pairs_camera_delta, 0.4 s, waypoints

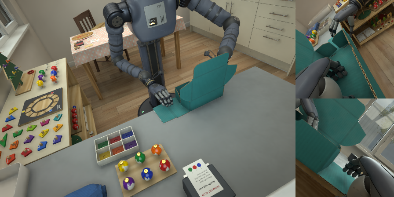R 112 26 927, 45 89 8, 30 -7 -95, 62, tips 15 8 125, 21 85 126, 4 85 125, -12 86 121, -28 88 109. L 323 -42 937, 17 75 64, 86 -44 28, 50, tips 15 -14 125, 21 -79 126, 4 -79 125, -13 -80 121, -28 -82 109. Base. Camera 1410, -17 -74 -65

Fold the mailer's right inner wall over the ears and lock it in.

R: position x=-2 y=-27 z=-43 rotation rx=+1.9 ry=-11.8 rz=-0.7 grip=-1 thumb thumb_x=+0 thumb_y=+0 thumb_z=+0 index index_x=+0 index_y=+0 index_z=+0 middle middle_x=+0 middle_y=-1 middle_z=+0 ring ring_x=+0 ring_y=+0 ring_z=+0 little little_x=+0 little_y=-1 little_z=-1 | L: position x=+3 y=+8 z=+9 rotation rx=+0.0 ry=-0.3 rz=+0.7 grip=-2 thumb thumb_x=-2 thumb_y=-2 thumb_z=+0 index index_x=+0 index_y=-1 index_z=+0 middle middle_x=+0 middle_y=+1 middle_z=+0 ring ring_x=+0 ring_y=+0 ring_z=+0 | base forward=+0 left=+0 turn_left=+0.0
